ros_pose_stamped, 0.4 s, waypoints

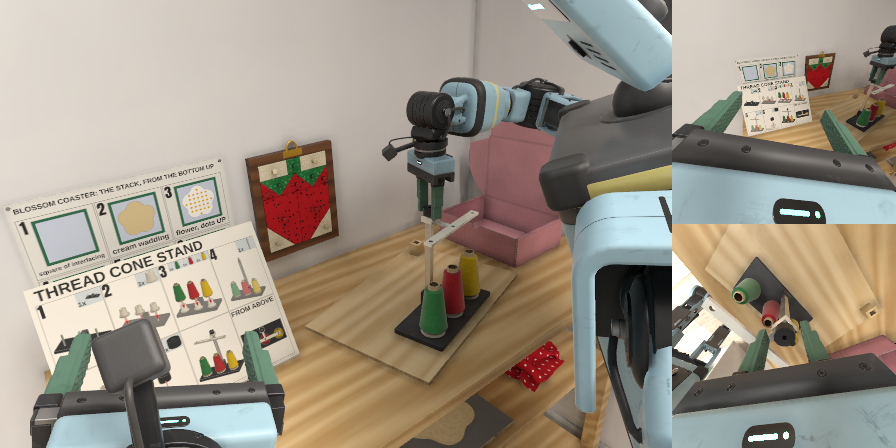R 411 -269 262, 0 0 -100, 73 -69 0, 44. L 406 425 418, 72 -70 -7, -68 -68 -27, 110. Base. Camera 155 604 633, 45 -80 -40, -89 -46 -8
right_pose: {position: {x: 0.4109, y: -0.2690, z: 0.2616}, orientation: {x: -0.919, y: -0.395, z: 0.000, w: 0.002}}
right_gripper: {position: 0.0444}
left_pose: {position: {x: 0.4056, y: 0.4252, z: 0.4179}, orientation: {x: 0.633, y: -0.365, z: 0.662, w: 0.167}}
left_gripper: {position: 0.1100}
base: {forward: 0.0000, left: 0.0000, turn_left: 0.000}

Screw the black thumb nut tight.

right_pose: {position: {x: 0.4105, y: -0.2695, z: 0.2617}, orientation: {x: -0.657, y: -0.754, z: 0.001, w: 0.003}}
left_pose: {position: {x: 0.4054, y: 0.4251, z: 0.4183}, orientation: {x: 0.634, y: -0.365, z: 0.661, w: 0.167}}
base: {forward: -0.0003, left: 0.0002, turn_left: 0.000}
